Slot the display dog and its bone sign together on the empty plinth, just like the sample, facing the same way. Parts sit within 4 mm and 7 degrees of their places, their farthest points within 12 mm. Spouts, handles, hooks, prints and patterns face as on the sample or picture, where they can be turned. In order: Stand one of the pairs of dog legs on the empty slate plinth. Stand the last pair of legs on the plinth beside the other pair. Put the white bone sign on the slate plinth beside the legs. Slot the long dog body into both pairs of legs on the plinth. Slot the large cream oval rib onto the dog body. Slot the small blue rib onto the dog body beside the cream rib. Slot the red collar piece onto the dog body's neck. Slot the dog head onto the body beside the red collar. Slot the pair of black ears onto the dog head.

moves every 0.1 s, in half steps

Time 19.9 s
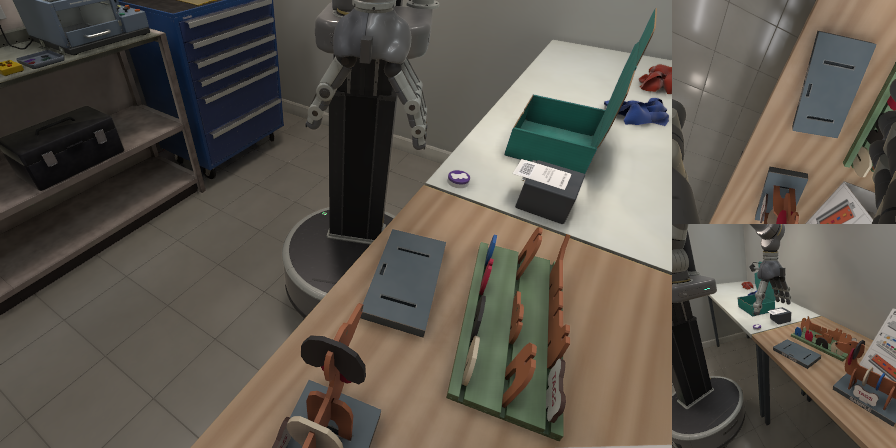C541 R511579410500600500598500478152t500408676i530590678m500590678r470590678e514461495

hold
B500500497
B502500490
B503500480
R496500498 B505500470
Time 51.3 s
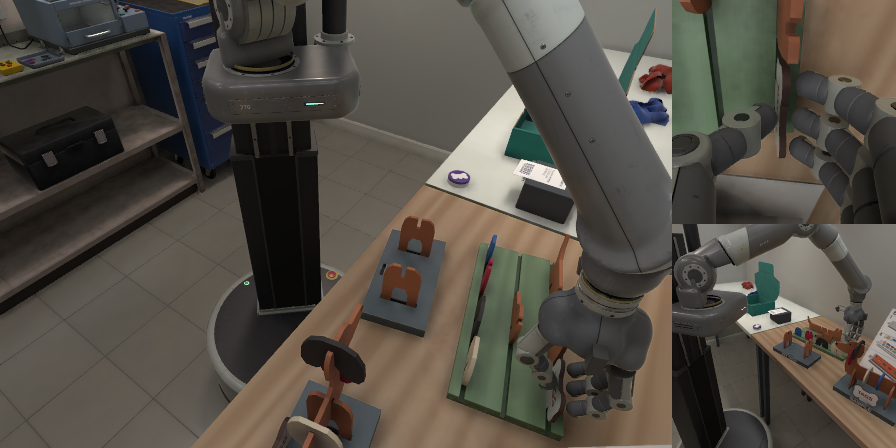C541 R576633323510599496591489460010t500483676i530517678m500516678r470516678e517504385

R500520500t500506500i500496500m500495500r500494500
R500512500t500506500i500496500m500495500r500494500
Rt500506500i500496500m500495500r500494500
Rt500500499i500495500m500500499r500499499
Rt500504498i500499500m500498499r500497499
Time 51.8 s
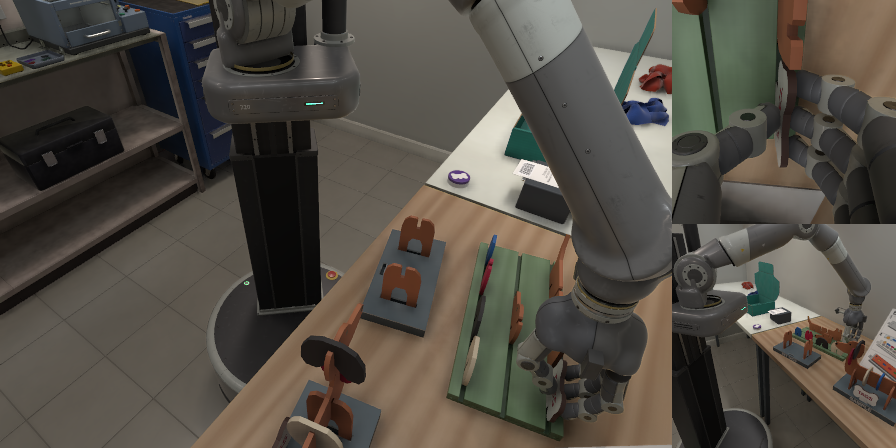C541 R576635323510599496591489460003t500486677i530513678m500512678r470511679e518506384

R500498500t500509496i500498499m500496498r500496498
R500480500t500513494i500497498m500494498r500493497
R499458501t500513494i500495497
R493432507m500493498r500493497e492454521
R487414515t500512495i500494497
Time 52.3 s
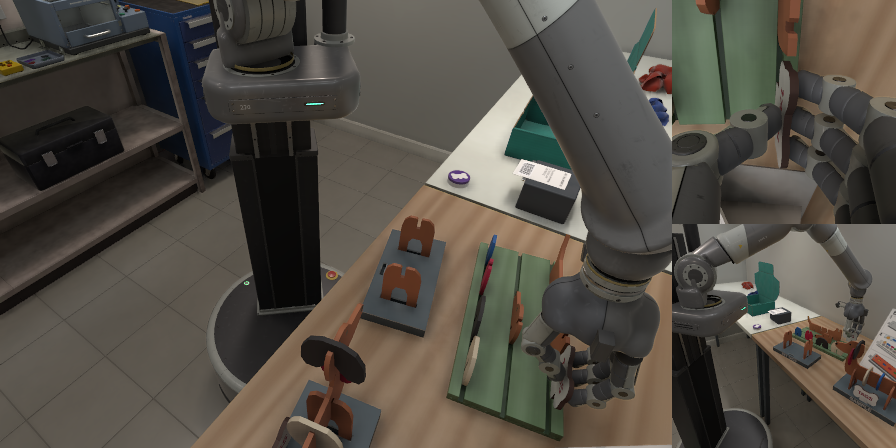C541 R575624324510599495591489460001t500488676i530514678m500512678r470511678e516499387

R477410528i500494498
R463418543501498501500
R450434558
R443450568
R438466574501498501500
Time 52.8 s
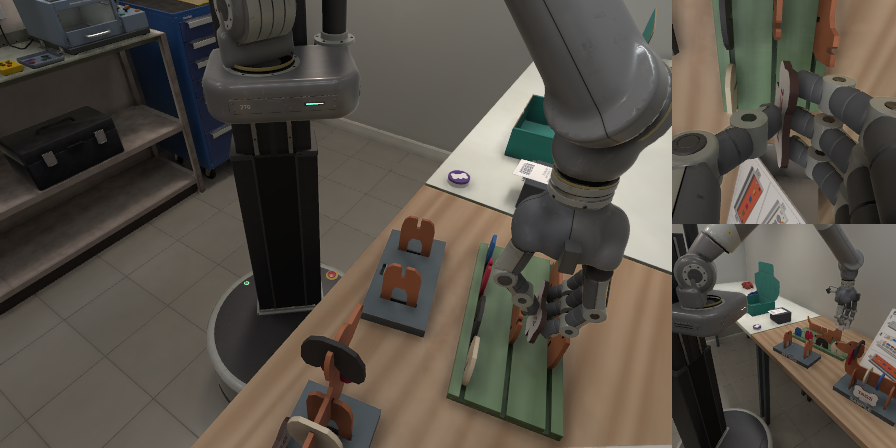C541 R563606338510599495591488461001t500488676i530514678m500512678r470511678e506478398

R435478577
R432490580501498501500
R432496580
R432498580
R432500580501498501500
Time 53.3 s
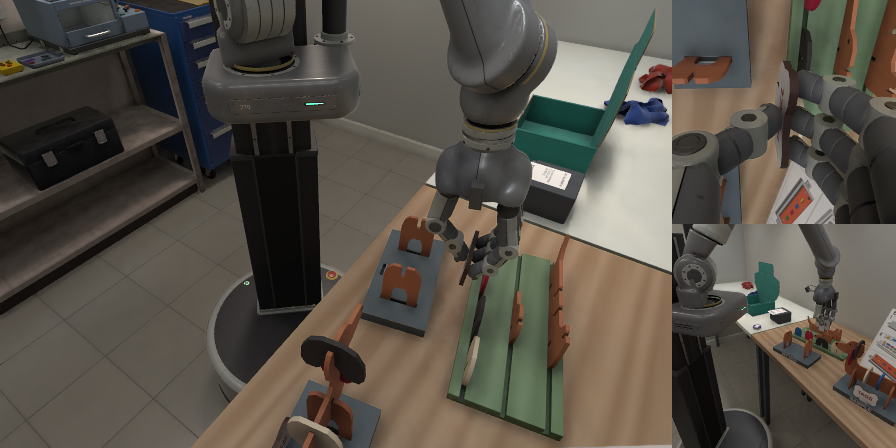C541 R545603360510599495592489463001t500488676i530514678m500512678r470511678e494463412

R433500577
R433500577
R434504579501498501500
R437514576
R447540563
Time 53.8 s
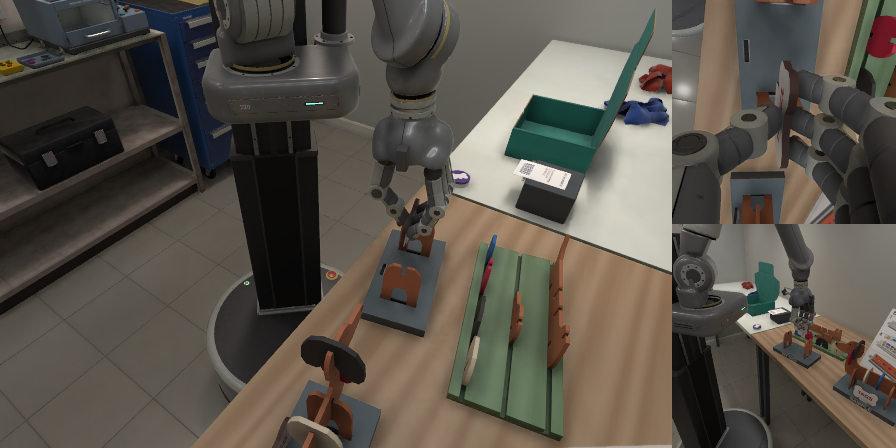C541 R527606381510599495593489464001t500488676i530514678m500512678r470511678e484454424

R457568548
R474586530501498501500
R485588517
R494570508
R497546503
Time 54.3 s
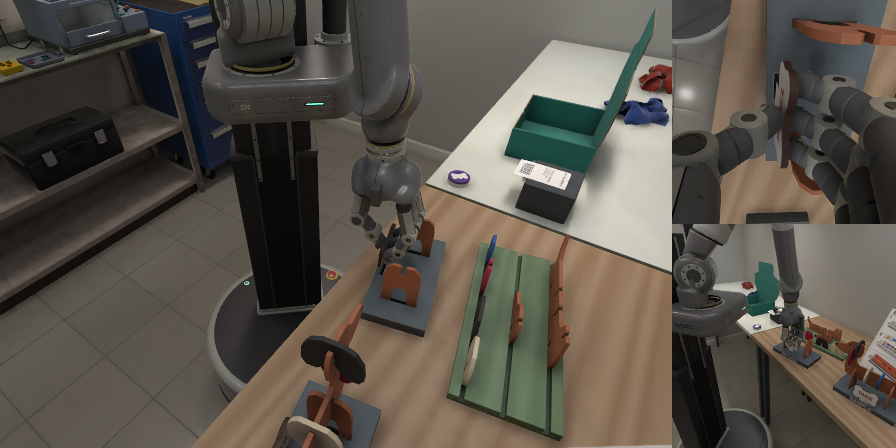C541 R521627388510599496593490465001t500488676i530514678m500512678r470511678e493463411

R500522500
R500506500
hold
hold
R499502501500496497500
R496506501500494494500
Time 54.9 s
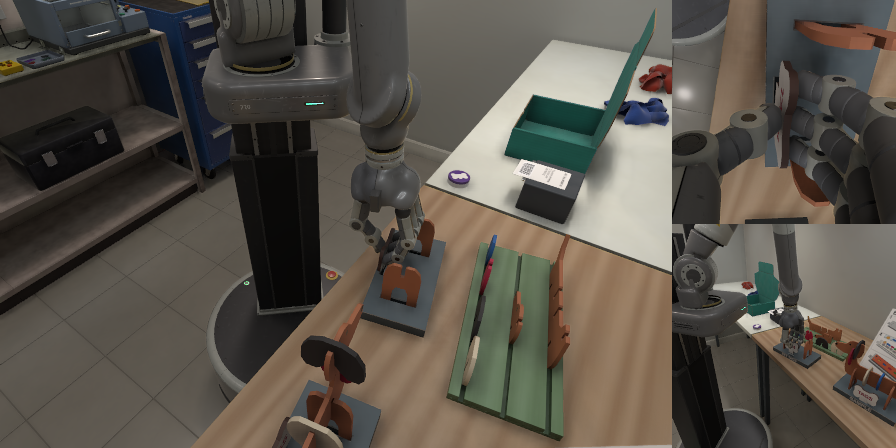C541 R521629388511599496593489466001t500488676i530514678m500512678r470511678e494465407

R497510500500494494500
R499512501
R500514500500498497500
R500516500
R499516499
